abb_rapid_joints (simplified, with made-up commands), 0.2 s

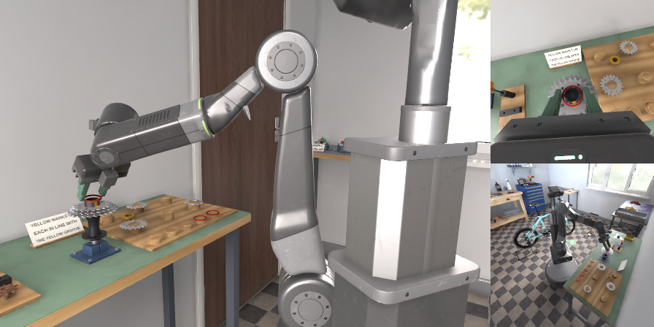R joints -61 14 93 -33 44 54, 427 385 150, 58 28 -76, 44 -90 0, 41. Torso joints 254. Base. Camera -481 353 381, 91 -37 -19, -37 -93 0
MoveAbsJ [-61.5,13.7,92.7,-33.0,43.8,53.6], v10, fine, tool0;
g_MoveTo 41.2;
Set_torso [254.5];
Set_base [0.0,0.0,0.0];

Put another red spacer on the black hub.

MoveAbsJ [-61.3,14.1,92.5,-33.0,43.5,53.5], v20, fine, tool0;
g_MoveTo 31.4;
